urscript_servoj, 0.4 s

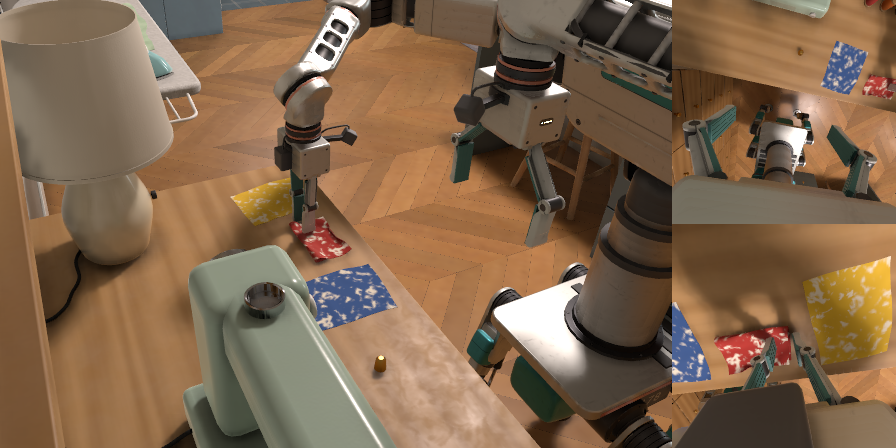R joints 102 51 -103 98 -119 93 -164, 590 -333 783, 0 0 -100, 5 -100 0, 30. L joints 126 21 -93 100 -102 113 -138, 495 68 1029, 0 0 -100, 0 -100 0, 144. Torso joints 202. Camera 979 562 1483, -37 -72 -59, -90 44 3
servoj([1.7729, 0.8857, -1.7955, 1.7019, -2.0716, 1.6296, -2.8657]) # right
rq_move(202) # right
servoj([2.1967, 0.3718, -1.6186, 1.7507, -1.7829, 1.9666, -2.4062]) # left
rq_move(0) # left
set_torso([0.202])

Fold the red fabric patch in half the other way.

servoj([1.7613, 0.8876, -1.7950, 1.7032, -2.0747, 1.6150, -2.8581]) # right
rq_move(255) # right
servoj([2.1971, 0.3709, -1.6190, 1.7489, -1.7828, 1.9670, -2.4074]) # left
